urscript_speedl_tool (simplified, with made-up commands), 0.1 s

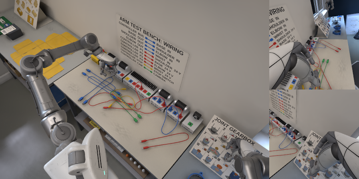R 420 935 361, -32 94 13, 37 0 93, 10, tips 17 32 122, 18 70 124, 7 47 81, -11 43 71. L -155 961 839, -4 94 -35, -99 0 12, 10, tips 17 -32 122, 18 -70 123, 7 -47 80, -11 -43 71. Base. Camera 2058, 0 79 61, 100 0 0

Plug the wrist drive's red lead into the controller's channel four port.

right: speedl(in_tool([-0.003, 0.003, 0.001, 0.00, 0.00, 0.00]), a=5)
right: rq_move(231)
right: set_thumb([0.000, 0.000, 0.000])
right: set_index([0.000, 0.000, 0.000])
right: set_middle([0.000, 0.000, 0.000])
right: set_ring([0.000, 0.000, 0.000])
left: speedl(in_tool([-0.027, -0.003, 0.131, -0.28, 0.09, 0.64]), a=5)
left: rq_move(230)
left: set_thumb([0.000, 0.000, 0.000])
left: set_index([0.000, 0.000, 0.000])
left: set_middle([0.000, 0.000, 0.000])
left: set_ring([0.000, 0.000, 0.000])
set_base([0.000, 0.000, 0.00])
